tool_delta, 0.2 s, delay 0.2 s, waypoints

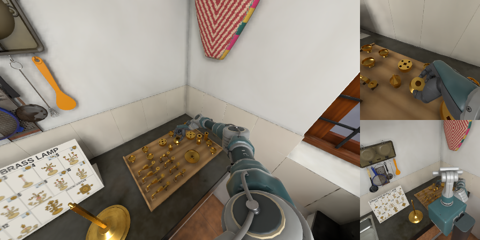R -21 643 603, -36 86 -36, -72 -1 69, 19, tips 15 22 124, 15 68 125, 6 44 71, -10 40 63, -21 39 57. Base. Head -40 38. Camera 699, 0 62 79, 100 0 0

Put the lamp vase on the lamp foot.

R501500499501500501486t502513498i502488497m500500498r500500498l501501498 B499500500
